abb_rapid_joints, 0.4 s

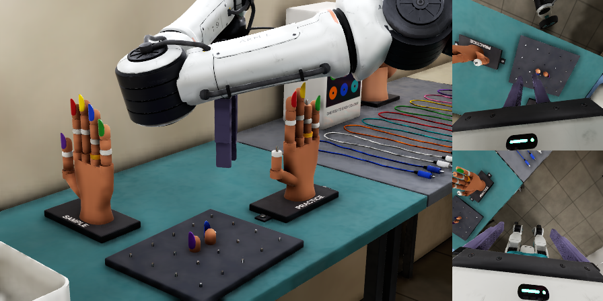R joints 116 5 -85 88 116 -98 86, 370 45 348, 0 0 -100, -1 -100 0, 128. L joints -35 73 45 118 -99 103 -83, 304 481 155, 1 0 -100, -99 15 -1, 26. Torso joints 375. Camera -824 390 553, 94 8 -32, 8 -100 0
T_ROB_R: MoveAbsJ [115.8,5.2,-84.6,87.6,115.5,-98.0,85.9], vmax, fine, tool0;
T_ROB_R: g_MoveTo 128.0;
T_ROB_L: MoveAbsJ [-35.1,72.6,44.6,117.8,-98.9,103.3,-83.3], vmax, fine, tool0;
T_ROB_L: g_MoveTo 26.0;
Set_torso [374.7];

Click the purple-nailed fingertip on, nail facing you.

T_ROB_R: MoveAbsJ [115.8,5.2,-84.7,87.6,115.5,-98.0,85.9], vmax, fine, tool0;
T_ROB_L: MoveAbsJ [-45.0,57.2,51.7,118.4,-109.3,101.7,-120.0], vmax, fine, tool0;
